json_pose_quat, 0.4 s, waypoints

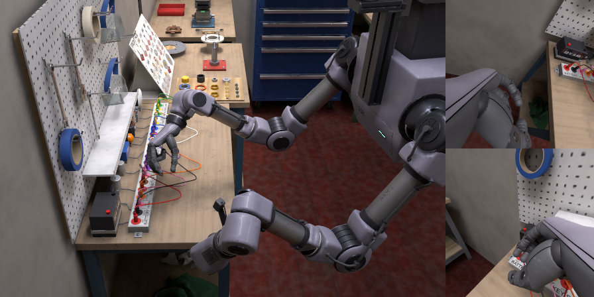R 623 -177 171, -8 60 -79, 99 15 1, 22, tips 15 28 125, 22 66 126, 5 66 126, -11 40 66, -27 38 60. L 543 144 157, -29 -72 -63, -86 -9 50, 10, tips 16 -28 108, 22 -64 109, 5 -43 74, -11 -40 66, -27 -37 59. Base. Camera 676 949 1000, -16 -81 -56, -98 19 0
{"right": {"position": [0.623, -0.177, 0.171], "rotation": [0.240, -0.616, -0.719, -0.214], "gripper": 0.022, "thumb": [0.015, 0.028, 0.125], "index": [0.022, 0.066, 0.126], "middle": [0.005, 0.066, 0.126], "ring": [-0.011, 0.040, 0.066], "little": [-0.027, 0.038, 0.060]}, "left": {"position": [0.543, 0.144, 0.157], "rotation": [0.420, 0.732, -0.527, 0.103], "gripper": 0.010, "thumb": [0.016, -0.028, 0.108], "index": [0.022, -0.064, 0.109], "middle": [0.005, -0.043, 0.074], "ring": [-0.011, -0.040, 0.066], "little": [-0.027, -0.037, 0.059]}, "base": [0.000, 0.000, 0.000]}

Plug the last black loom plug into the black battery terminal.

{"right": {"position": [0.568, -0.162, 0.196], "rotation": [0.264, -0.463, -0.801, -0.270], "gripper": 0.023, "ring": [-0.012, 0.040, 0.066], "little": [-0.027, 0.038, 0.059]}, "left": {"middle": [0.005, -0.043, 0.073], "little": [-0.028, -0.037, 0.059]}}
